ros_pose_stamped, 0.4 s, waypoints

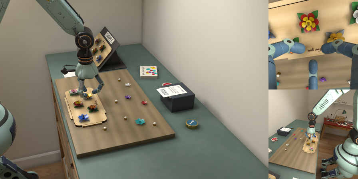R 383 -44 81, 0 1 -100, 65 76 1, 33, tips 0 -25 133, 21 12 133, -21 12 133. Base. Camera 172 -1209 761, 30 82 -49, 94 -33 1
pose: {position: {x: 0.3832, y: -0.0436, z: 0.0814}, orientation: {x: -0.347, y: -0.938, z: -0.003, w: 0.000}}
gripper: {position: 0.0328}
thumb: {thumb_x: 0.0000, thumb_y: -0.0247, thumb_z: 0.1326}
index: {index_x: 0.0210, index_y: 0.0124, index_z: 0.1328}
middle: {middle_x: -0.0210, middle_y: 0.0118, middle_z: 0.1328}
base: {forward: 0.0000, left: 0.0000, turn_left: 0.000}

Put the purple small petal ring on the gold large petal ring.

pose: {position: {x: 0.5407, y: -0.0391, z: 0.0761}, orientation: {x: -0.334, y: -0.943, z: -0.002, w: 0.001}}
gripper: {position: 0.0330}
thumb: {thumb_x: 0.0000, thumb_y: -0.0249, thumb_z: 0.1327}
index: {index_x: 0.0212, index_y: 0.0127, index_z: 0.1327}
middle: {middle_x: -0.0205, middle_y: 0.0119, middle_z: 0.1329}
base: {forward: 0.0001, left: 0.0000, turn_left: 0.000}
